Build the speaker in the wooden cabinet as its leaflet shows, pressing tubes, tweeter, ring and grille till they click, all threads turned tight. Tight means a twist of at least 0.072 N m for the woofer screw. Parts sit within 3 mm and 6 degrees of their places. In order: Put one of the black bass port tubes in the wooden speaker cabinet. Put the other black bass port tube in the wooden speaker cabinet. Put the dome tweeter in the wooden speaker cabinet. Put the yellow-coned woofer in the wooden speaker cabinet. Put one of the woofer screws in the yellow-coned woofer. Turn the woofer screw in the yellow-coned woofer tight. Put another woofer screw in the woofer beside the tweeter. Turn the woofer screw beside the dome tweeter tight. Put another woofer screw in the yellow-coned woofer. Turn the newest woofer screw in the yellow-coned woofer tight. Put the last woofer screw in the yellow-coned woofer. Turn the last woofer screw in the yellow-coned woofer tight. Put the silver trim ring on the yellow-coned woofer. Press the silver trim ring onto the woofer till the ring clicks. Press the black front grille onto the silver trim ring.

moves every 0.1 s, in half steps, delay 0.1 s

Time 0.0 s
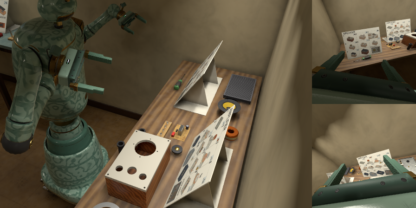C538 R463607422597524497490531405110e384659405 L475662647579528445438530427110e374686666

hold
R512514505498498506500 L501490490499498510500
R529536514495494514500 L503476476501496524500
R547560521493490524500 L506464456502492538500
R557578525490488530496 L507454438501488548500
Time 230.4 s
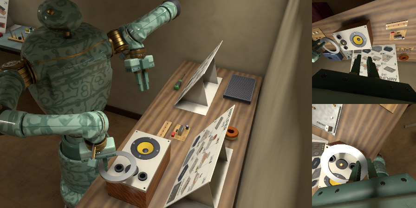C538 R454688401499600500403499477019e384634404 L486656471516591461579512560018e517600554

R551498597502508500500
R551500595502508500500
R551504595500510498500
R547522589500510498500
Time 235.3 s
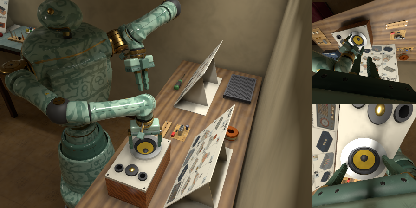C538 R489703438500600498400500491103e418645426 L486655471517590461579512560018e517600554

R500516500
R500520500 L500500500
R500522500
R500524500
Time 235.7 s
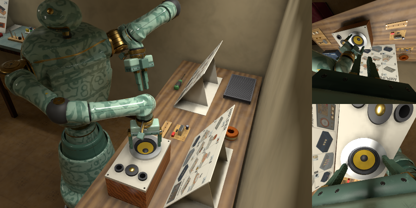C538 R489704438500600498400500491103e418645426 L486655471517590461579512560018e517600554

hold
R500526500
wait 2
R500510502
R498494504
R498464504
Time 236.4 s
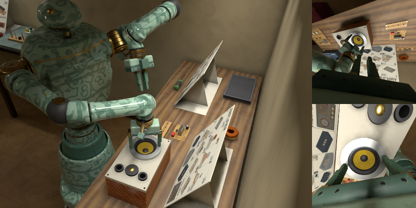C538 R489704438500600498400500491103e418645426 L486656471516591461579512560018e517600554

R494432496500504498500 L500496500500500500508
R480424467498514496500 L511496487500494502500
R465432436498522494496 L526496467502488504513
R456442416500530492500 L541496450504484508500
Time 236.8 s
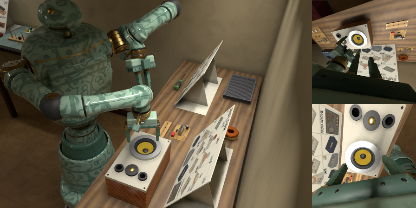C538 R485689431503600497400503501103e412636420 L489655467517591462576513564039e517600552

R453450409501532490493 L549494443501482510514
R451452409499534488500 L553492439501480510500
R451450409499534490500 L553490439501478510515
R451452407499534490500 L553492437501478510500
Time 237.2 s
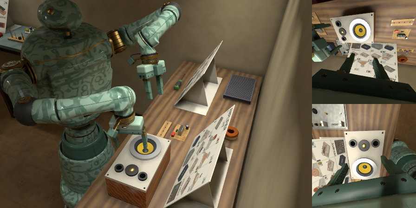C538 R474678411511599495404512526096e396632409 L501653454514593467564517575068e516601542

R451452407499534490495 L553492437501478510513
R451454409499534490500 L553490437502478508500
R453454411499532490500 L551492441502478508508
R458458422498528492500 L543494450500482508500
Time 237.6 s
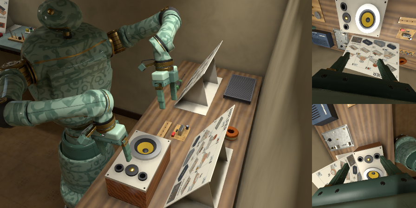C538 R463667390518598491415521549091e383628404 L512652440512595471550519585089e513603529

R467466438498522494500 L532494462500486506500
R482480465498512496500 L519496479
R493494490
hold
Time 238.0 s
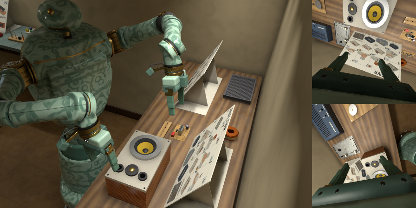C538 R459663382521597488422524558091e379627403 L516651434511595472544520588089e511605523

L500498502
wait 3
R500500502
hold
hold
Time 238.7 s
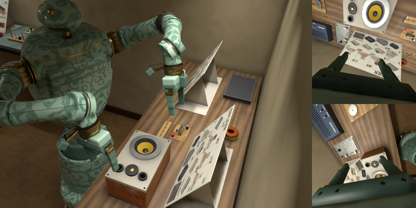C538 R459663382520597488422524557091e379627403 L517651434512595472544521587089e511605523

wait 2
R500500502e496478504
Re491454510
R498498502e495450512 Le500500500
R498498504e497452514 Le500500500
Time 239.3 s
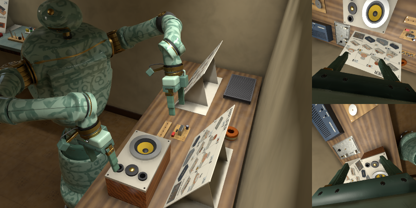C538 R459663382521597488422524557091e378619405 L517651434512595472544521587089e511605523

Re501452516
R500500502502500500500e503452520
Re509450524
R498500502e513450527
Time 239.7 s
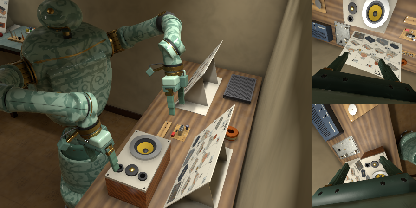C538 R459663382521597489422523558091e379608409 L516651434512595472544521587089e511605523

Re511456527
R498500502e516458529
Re513470523
hold
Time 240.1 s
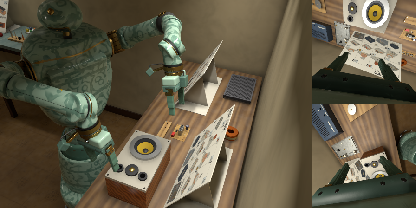C538 R459663382521597488422524558091e381600415 L517651434512595472544521587089e511604523

R500498500500500502500
hold
R498500502
Le494490500
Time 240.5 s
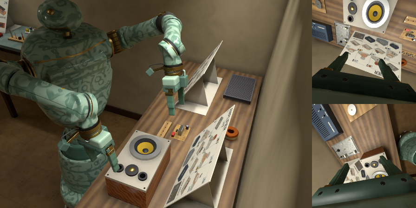C538 R459663382520597488422523558091e382600416 L517651434512595472544521587089e511605523

L498498500e486478501
Le480470501
Le474464501
L498498500e472466499
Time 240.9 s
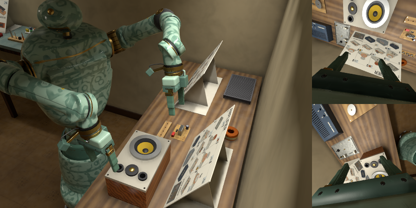C538 R459663382520597488422523558091e382600416 L517651434512595472544520587089e507598523

L498496500e468466494
Le474474497
hold
hold
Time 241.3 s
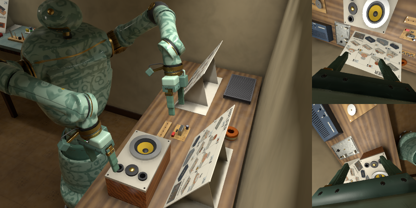C538 R459663382520597488422523558091e382600416 L516651434512595472544520588089e502593522

hold
B501504503
B503511510
B506520517
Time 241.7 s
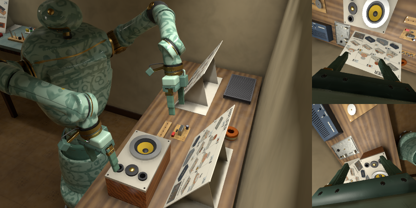C538 R460663383521597489421523557091e385600416 L518651435512595472543520588089e504593525

B508529525
B510537532
B512544539
B513551544
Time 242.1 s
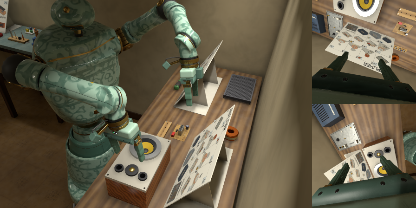C538 R486663396521597490417523550091e411600424 L539651453514595473535520591089e519593543

B515557549
B516561553
B516564555
B516565556
